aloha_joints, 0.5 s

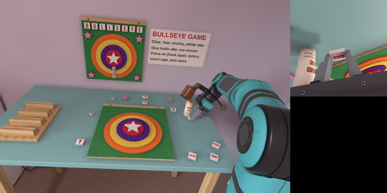R joints 0 2 106 27 81 -102, 637 95 60, -14 45 -88, -99 -12 9, 31. Camera -145 188 600, 84 18 -52, 25 -96 8
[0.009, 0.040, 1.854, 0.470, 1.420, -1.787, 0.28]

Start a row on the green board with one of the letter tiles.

[-0.274, -0.029, 1.839, 0.238, 1.533, -0.671, 0.00]
